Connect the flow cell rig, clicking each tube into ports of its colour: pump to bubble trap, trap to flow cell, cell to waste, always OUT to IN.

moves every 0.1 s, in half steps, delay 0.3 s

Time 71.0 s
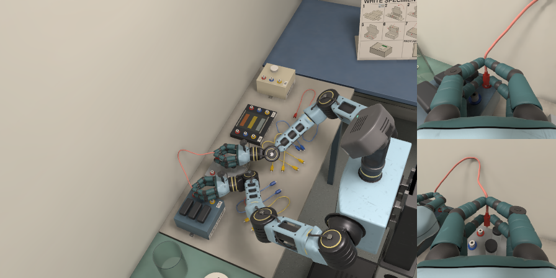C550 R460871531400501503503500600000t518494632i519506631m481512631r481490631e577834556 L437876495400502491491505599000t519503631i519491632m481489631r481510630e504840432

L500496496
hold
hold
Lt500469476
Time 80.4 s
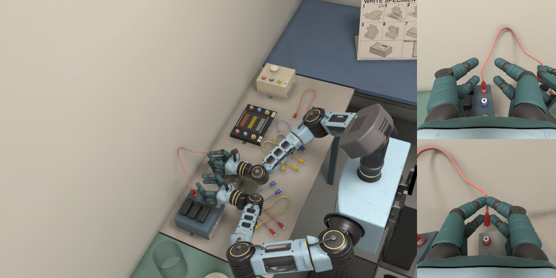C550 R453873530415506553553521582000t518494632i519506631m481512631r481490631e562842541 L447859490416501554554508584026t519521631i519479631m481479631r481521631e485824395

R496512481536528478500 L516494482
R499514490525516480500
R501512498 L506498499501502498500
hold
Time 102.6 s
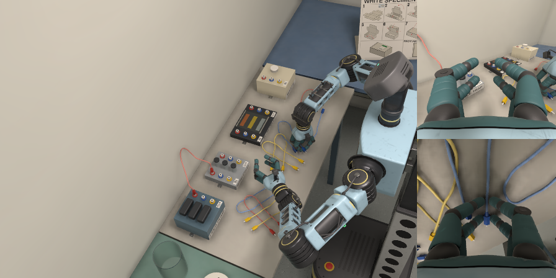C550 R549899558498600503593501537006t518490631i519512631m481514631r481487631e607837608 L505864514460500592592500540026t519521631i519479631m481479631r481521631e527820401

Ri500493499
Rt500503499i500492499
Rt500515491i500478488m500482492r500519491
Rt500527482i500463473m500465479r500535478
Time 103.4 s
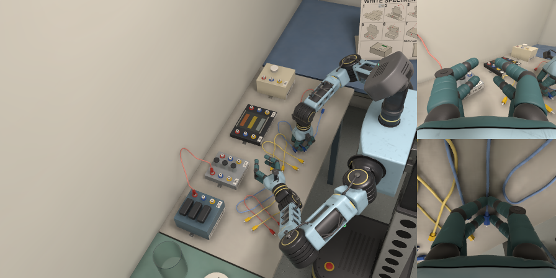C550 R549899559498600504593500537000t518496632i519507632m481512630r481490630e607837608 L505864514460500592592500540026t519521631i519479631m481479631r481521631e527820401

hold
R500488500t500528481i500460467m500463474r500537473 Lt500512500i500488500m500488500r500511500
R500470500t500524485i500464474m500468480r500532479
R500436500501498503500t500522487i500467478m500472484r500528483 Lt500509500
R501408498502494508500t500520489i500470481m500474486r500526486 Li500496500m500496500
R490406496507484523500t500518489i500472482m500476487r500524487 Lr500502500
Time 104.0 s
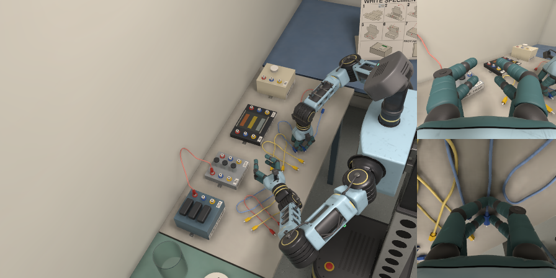C550 R549898559498600504593500537000t518497631i519507632m481511630r481490630e607837608 L505864514460500592592500540031t519524631i519477631m481477631r481523631e527820401

R475420494511472542500t500518490i500474484m500478489r500522488
R459446490516464557500t500517491i500475485m500479490r500521489
R445468489516460565500t500516492i500475486m500480490
R437490488514462568500i500476486r500520490
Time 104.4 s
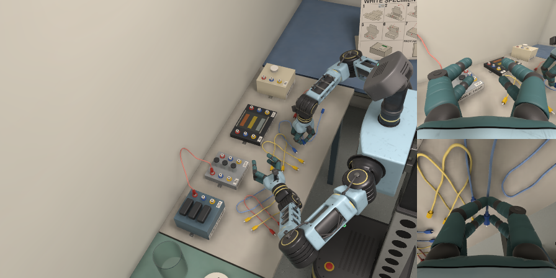C550 R548884558490599505591507542000t518497631i519507632m481512630r481489630e607833610 L505864514460500592592500540048t519532631i519468631m481468631r481532631e527820401

R431504489511462569500t500515492m500481491
R427514491508462569500i500477487r500519491
R428516494505460570500
R438504503502460568500 L508502505
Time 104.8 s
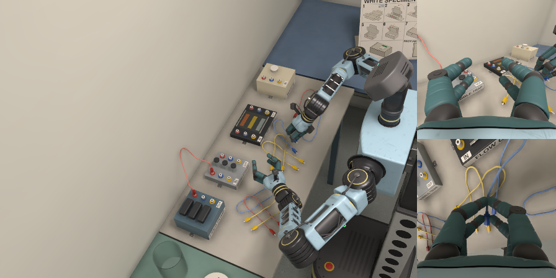C550 R539879557458590508575530559000t518497631i519507632m481512630r481489630e610831612 L505864514460500592592500540048t519532631i519468631m481468631r481532631e527820401

R454488513500460564500m500482491r500519491 L515504510
R478470524497460557500 L523508517
R498460529494460551500e578470519 L525510521
R513454532494458543500 L527512522
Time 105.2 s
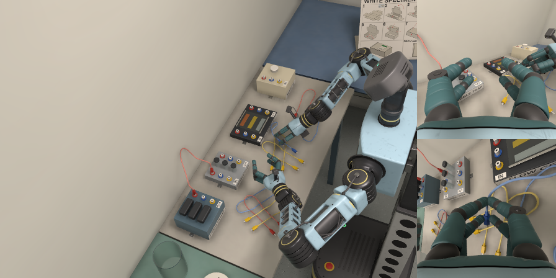C550 R524880556423563496539553575000t518497631i519507632m481512630r481489631e618834613 L505864514460500592592500540048t519532631i519468631m481468631r481532631e527820401

R521454530492456538500 L527512522500498500500
R524454529492454531500 L528512520500496500500
R525456528494452525500 L526512519500494500500
R525456528497450519500 L526512519
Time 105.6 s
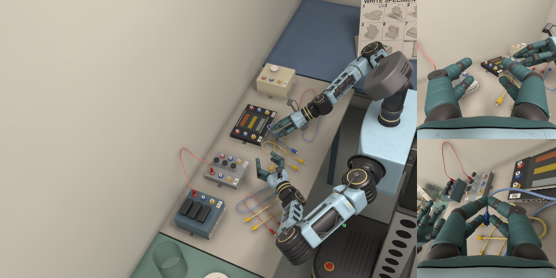C550 R523872560411538475504562578000t518497631i519507632m481512630r481489631e630831616 L509866518460500592592500540048t519532631i519468631m481468631r481532631e525822404

R524456525502446515500e517492499 L525510521500494500500
R523454524503442514500r500518491e503492502 L525510521500494500500
R524452522504440509500 L527510522500494500500
R525448523504440509500 L527510524500494500500
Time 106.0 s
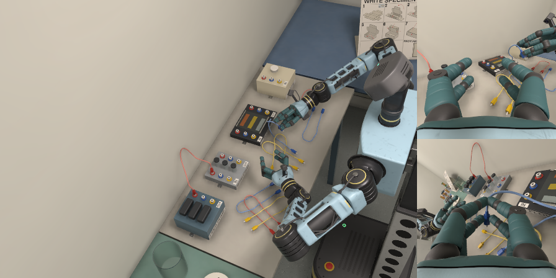C550 R527864564418525449474563573000t518497631i519507632m481512630r481489631e640827616 L513868521457500590590500543048t519532631i519468631m481468631r481532631e522825409

R527444524507438507500 L528510527500494500500
R530440524513436509500 L529510528500492500500
R533436523522436510500 L529510528500492500500
R533434519535436513500 L531512529500492500500e491530551
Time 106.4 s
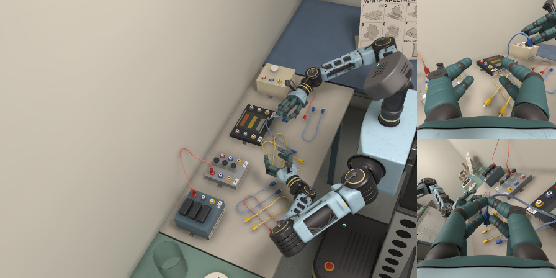C550 R530858567435522427450559563000t518497631i519507632m481512630r481489631e640826617 L517870525454500589589500546048t519532631i519468631m481468631r481532631e521829414

R533434516545440515500 L529510528500492500500
R533440512555448518500 L529510525
R532446506560456522500 L524508522500494500500
R531452503564470529500 L521506518
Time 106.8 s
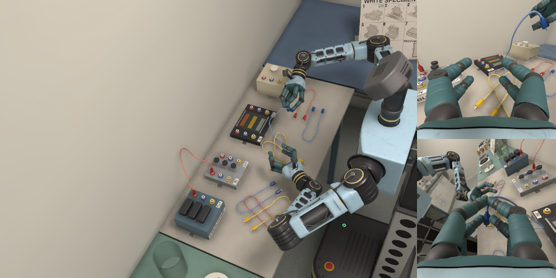C550 R537846572467532411424547545000t518497631i519507632m481512630r481489631e633824618 L522872531450500587587500550048t519532631i519468631m481468631r481532631e519835422

R529456502563482535500t500514492i500478487 L520506517500496500500
R535452508552490533500t500508496i500487493m500491496r500510496 L522506521
R539446513537494524500t500503498i500494497m500497499r500504499 L525508523500496500500
R533452516520496513500 L522506521
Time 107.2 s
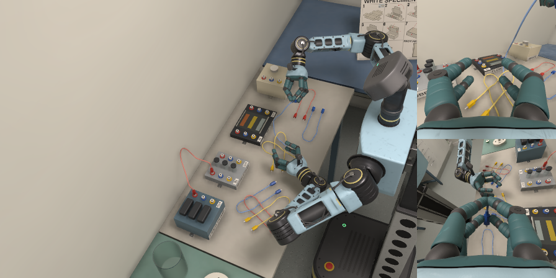C550 R543839574481559421410521538000t518497631i519507632m481512630r481489631e629818619 L525874535447500585585500553048t519533631i519468631m481468631r481532631e519839429

R525460513508498505500t500503498 L515504514
R513458509t500503498i500494497e506482502
R506450502t500500499
R502442497t500500498
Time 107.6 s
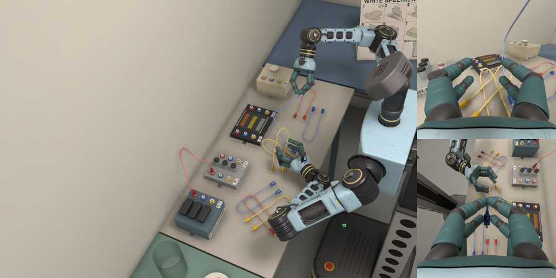C550 R548831576474571434407501537000t518496631i519508632m481513631r481488631e635813619 L529875538445500584584500555048t519533631i519468631m481468631r481532631e520843434

R500440496
R500440496
R502440497
R502444497i500496498
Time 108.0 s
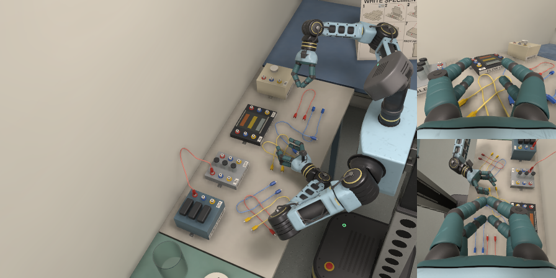C550 R549823577474571435407500537000t518494630i519507631m481509630r481493630e636810619 L530875539445500584584500555048t519533631i519468631m481468631r481532631e520844435

R501446498
R501450498t500499501i500501500m500499501r500502501
R499452497m500499502
R502454497m500498501r500502501 L501500498
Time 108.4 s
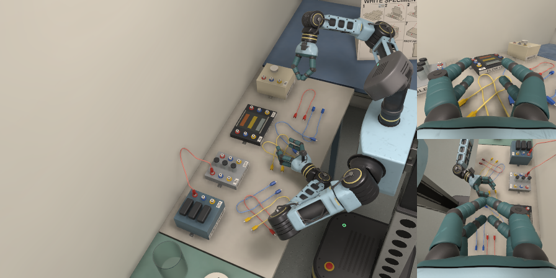C550 R549814577474571434407500537000t518494630i519507631m481509629r481493630e632808619 L530875539445500584584500555048t519533631i519468631m481468631r481532631e520844435

R502456497m500496501r500502501
R502458497t500498500i500501500m500499500r500501500e485478498
R502460497t500504497i500493496m500492496r500508496
R502464497t500509495i500485492m500485492r500516491
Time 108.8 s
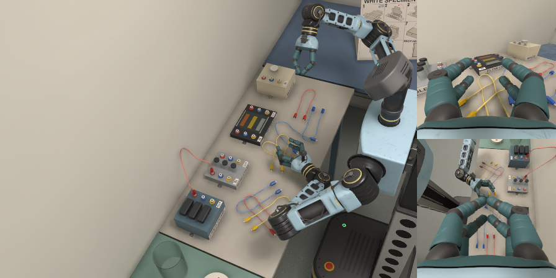C550 R549806577475571434407500537000t518493631i519508631m481509631r481494631e629806619 L529875539445500584584500555048t519533631i519468631m481468631r481532631e520844435

R502468497t500512494i500482490m500481489r500519489
Rt500505498i500492496m500491495r500510495
Rt500500501i500499500m500498499r500503499
R499496497
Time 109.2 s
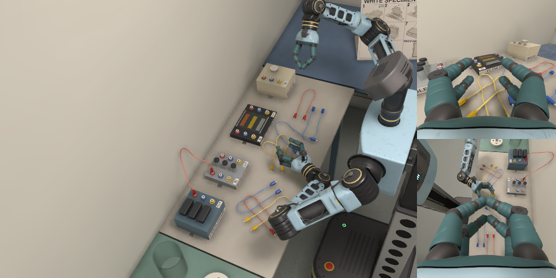C550 R549798577475571434407500536000t518494629i519505629m481507631r481495630e627803619 L530875539445500584584500555048t519533631i519468631m481468631r481532631e520844435

Rr500502498
Rt500501499i500498499
Rr500503498
hold
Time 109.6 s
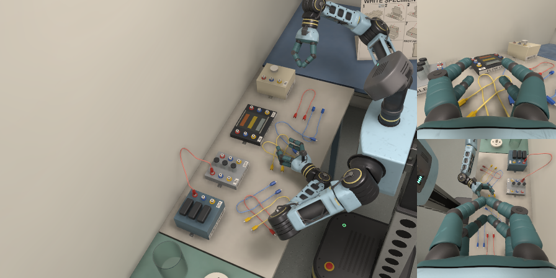C550 R549797577475571434407500537000t518493631i519507630m481508631r481495631e625802618 L530875539445500584584500555048t519533631i519468631m481468631r481532631e520844435

hold
R503498495i500497499
hold
Rt500502500
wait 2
Rt500502499
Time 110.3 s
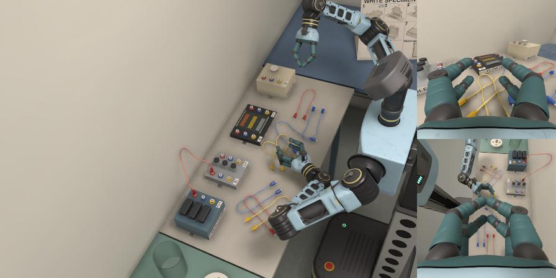C550 R549796577475571434407500537000t518493630i519506630m481508631r481494630e625802618 L530875539445500584584500555048t519533631i519468631m481468631r481532631e520844435

hold
Rt500501499i500498499m500498498r500502499
Rt500496500i500504500m500503499r500496500
Rt500491501i500509501m500508501r500490501
Rt500490501i500511501m500509501r500489501
Ri500508501
Ri500504500
hold
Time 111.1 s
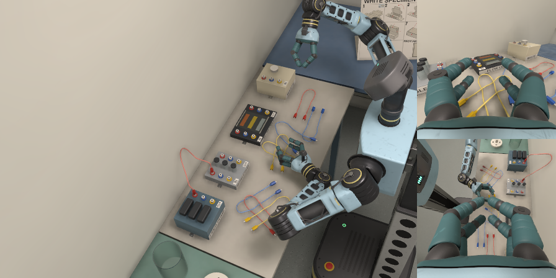C550 R549796577475571434407500537009t518487631i519512631m481512631r481489631e625802618 L530875539445500584584500555048t519533631i519468631m481468631r481532631e520844435

hold
R498512492504504498500t500501500i500499500 L497496493t500488500i500511500m500511500r500489500
R494536484508512491500r500501500 L490492489t500496499i500505499m500505499r500495499
R488564474516524479500 L480488483t500497500i500504500m500503500r500497500
R484588466522536466500 L475484477502502501500t500495500i500505500m500505500r500495500
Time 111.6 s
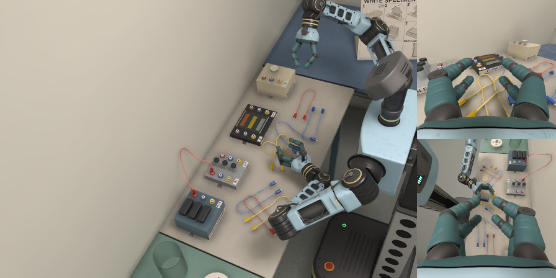C550 R549797577474571434407500537019t518482631i519517631m481517631r481483631e625802618 L530875539445500584584500555048t519532631i519468631m481468631r481532631e520844435

R480600464525546457500 L471482475t500496500i500504500m500504500r500496500
R479602463528552452500 L469480473500504500500t500495500i500505500m500504500r500496500
R479600465529556454500t500496500i500504500m500504500r500496500e453492492 L471482475500504500500t500497499i500505499m500505499r500495499
R482594469530560457500e448488488 L473484476500506500500t500492498i500512497m500512497r500488497
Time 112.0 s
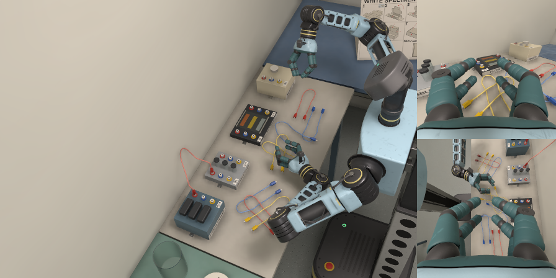C550 R547808573476580445414509550017t518483631i519517631m481517631r481484631e625803618 L526873536446500584584500554032t519524631i519476631m481475631r481525631e519842432

R483590470528562463500m500503500e451490488 L475484477t500498500i500503500m500503500r500497500
R486588474528566468500i500502500r500498500e452490486 L476486475500506500500t500502501i500497501m500498501r500502501
R486588477526568474500e450498485 L477486476500506500500
R488584478525570480500e455500485 L477488476500506500500
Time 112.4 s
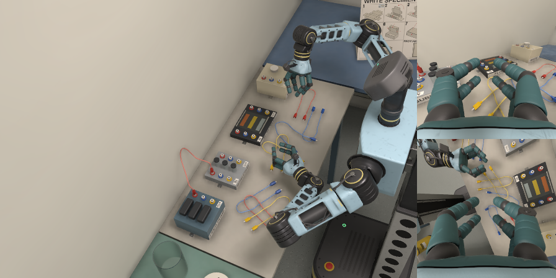C550 R543825568485593466439519577023t518480631i519519631m481520631r481481631e618802617 L521871532448500586586500552017t519517630i519484629m481483629r481516629e519837425

R490584479521572485500 L478490474500506500500
R491582480518572490500 L478490474500506500500
R494582480515574495500 L477490473502506501500
R496582481511574498500 L478490474502508501500
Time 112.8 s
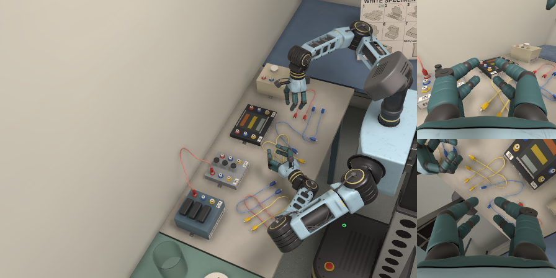C550 R541841565491598485477512596025t518479631i519521631m481521631r481479631e609801615 L517868529451500587587500549025t519521631i519480631m481480631r481520631e519832419

R496586481506576499500 L478490472
R496590481503578499500 L478490472499508502500
R497594479500578500500 L477490469e514474466
R498600477498578503500 L474490467500506500500e515472465
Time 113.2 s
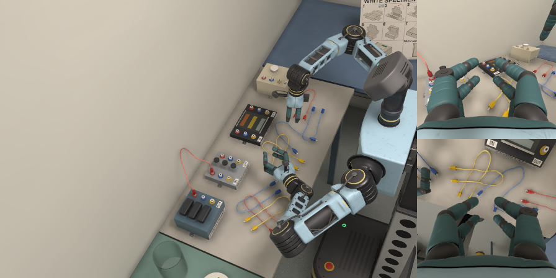C550 R539855562491600497520504598025t518479631i519521631m481521631r481479631e603803613 L513867524455500589589500545025t519521631i519479631m481480631r481520631e521828413

R500604478496572502500 L475490465500506500500e517472466
R500606481497566498500 L472490466500506500500e520476465
R500592486498550492500 L478490472
R501566491502532489500 L485494479
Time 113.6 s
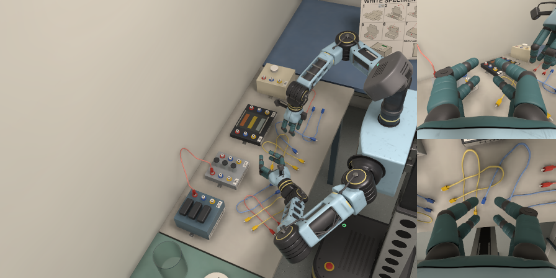C550 R538872558491600502561504579025t518479631i519521631m481521631r481479631e599809611 L509865519458500591591500542025t519521631i519479631m481480631r481520631e523824407

R500538496501516491500 L491496487500502500500
hold
R503506499501502498500
hold
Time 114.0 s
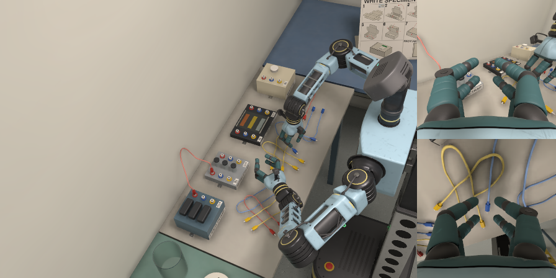C550 R538886556496600503580501559025t518479631i519521631m481521631r481479631e594816608 L505864514460500592592500540025t519521631i519479631m481480631r481520631e527820401

hold
R502498501
hold
hold
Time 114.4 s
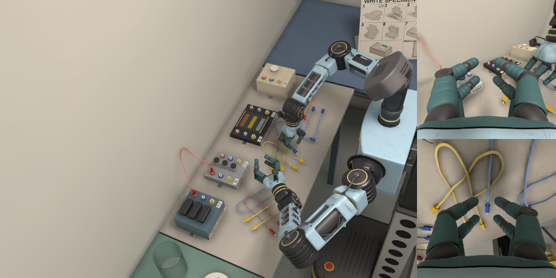C550 R538888556498600504581500558025t518479631i519521631m481521631r481479631e593817606 L505864514461500592592500539025t519521631i519479631m481480631r481520631e527820401

R503498502 L503498502
R502498504
L503498502
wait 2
R504512500503504502500t500504500i500496500m500496500r500504500
R507524500506508506500t500509497i500487496m500487496r500513496
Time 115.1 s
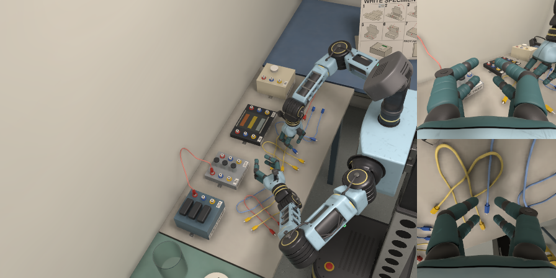C550 R538887557498600504581500558025t518479631i519521631m481521631r481479631e593817607 L505864514461500592592500539025t519521631i519479631m481480631r481520631e527820401

R508538498507510507500t500503500i500497500m500497500r500503500
R507544500509510508500t500511496i500483493m500484493r500517493
R504544500507508504500t500497501i500504501m500504501r500496501
R503538502i500505502m500505502
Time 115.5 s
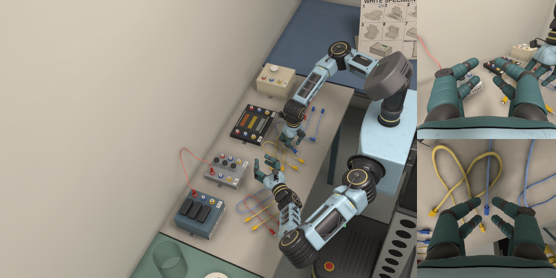C550 R538890557496600506583500556013t518485630i519514630m481514630r481486630e593818607 L505864514461500592592500539025t519521631i519479631m481480631r481520631e527820401

R502528501t500494502
R502518501
R501510503
hold
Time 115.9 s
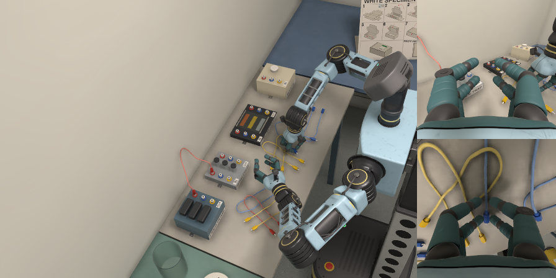C550 R539897557495599509585500552014t518484630i519514630m481514630r481486630e592821605 L505864514461500592592500539025t519521631i519479631m481480631r481520631e527820401

Rr500499501
Rt500504501i500495500m500497501r500503501
hold
Rt500505500i500495500m500496500r500504500
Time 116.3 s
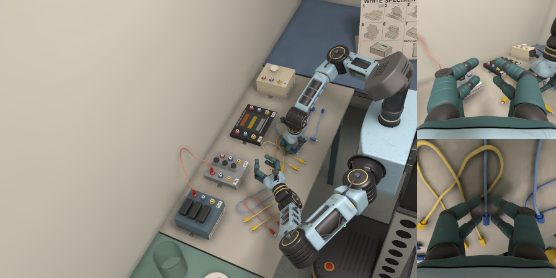C550 R539898557494599509585500552017t518483631i519516631m481516630r481483630e592822605 L505864514461500592592500539025t519521631i519479631m481480631r481520631e527820401

Rt500506500i500495500m500495500r500505500
Rt500506500i500495500m500495500r500505500
Rt500506500i500495500m500495500r500505500
Rt500506500i500495500m500500499r500499500
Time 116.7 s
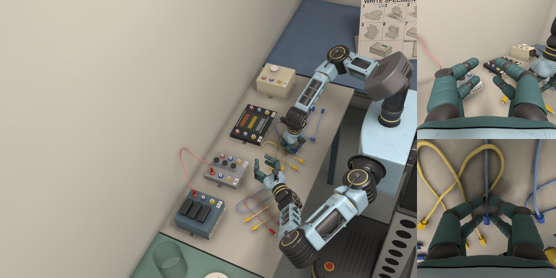C550 R539898557494599509585500552008t518488631i519512631m481514631r481486631e592822605 L505864514461500592592500539025t519521631i519479631m481480631r481520631e527820401

Rt500506500i500495500m500500499r500499500
Rt500507499i500494499
R503506502t500502499i500492499
Rt500515492i500478488m500481492r500519491
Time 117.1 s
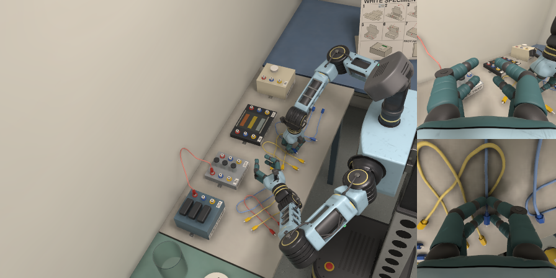C550 R539898557494599509585500552000t518493632i519508632m481514631r481487631e592822605 L505864514461500592592500539025t519521631i519479631m481480631r481520631e527820401

Rt500526483i500463473m500465479r500535478
Rt500534474i500455457m500457465r500544464
hold
hold
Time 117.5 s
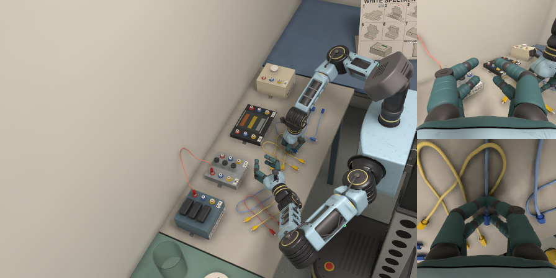C550 R538898557494599509585500552000t518494632i519506633m481513630r481488631e592822605 L505864514461500592592500539025t519521631i519479631m481480631r481520631e527820401

hold
R503494502t500532476 Lt500512500i500488500m500488500r500512500
R503478502m500458466
R503444502e502466508 Lt500509500
R503412502500498500500 Li500496500
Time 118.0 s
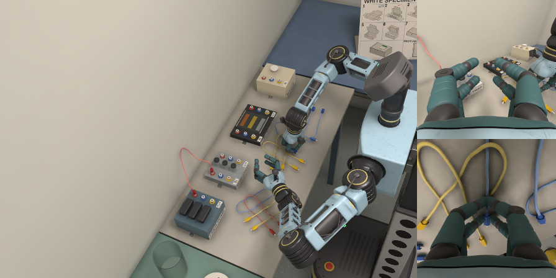C550 R538898557494599509585500552000t518496631i519505632m481511630r481490630e592822605 L505864514461500592592500539025t519521631i519479631m481480631r481520631e527820401

R503396502491482499500r500542465
R505394508483466496500 L505500503
R505404515475450498500 L511502512
R509418520472444503500 L518506523500498500500
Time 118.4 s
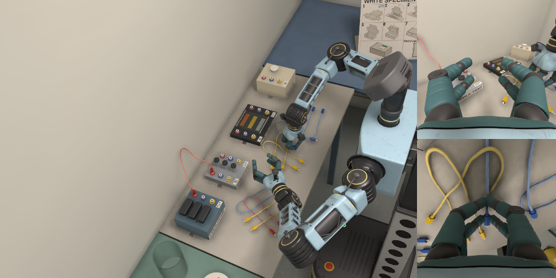C550 R539893557494599509585500552000t518496631i519505632m481511630r481490630e593818606 L505864514461500592592500539047t519532631i519468631m481469631r481531631e527820401

R513430525469442511500 L525508532
R514438526469442516500 L527510536500496500500
R516444527471442519500 L528510534500494500500
R519446526472442522500 L528510534500492500500
